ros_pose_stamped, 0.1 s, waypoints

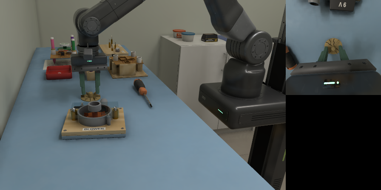R 626 -27 849, 0 0 -100, 100 1 0, 35. Base. Camera 682 799 1172, -26 -89 -38, -96 27 3
pose: {position: {x: 0.6256, y: -0.0271, z: 0.8487}, orientation: {x: -0.705, y: -0.709, z: 0.000, w: 0.001}}
gripper: {position: 0.0349}
base: {forward: 0.0000, left: 0.0000, turn_left: 0.000}

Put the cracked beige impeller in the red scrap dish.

pose: {position: {x: 0.6261, y: -0.0278, z: 0.8459}, orientation: {x: -0.705, y: -0.709, z: -0.003, w: 0.001}}
base: {forward: -0.0003, left: -0.0005, turn_left: 0.000}
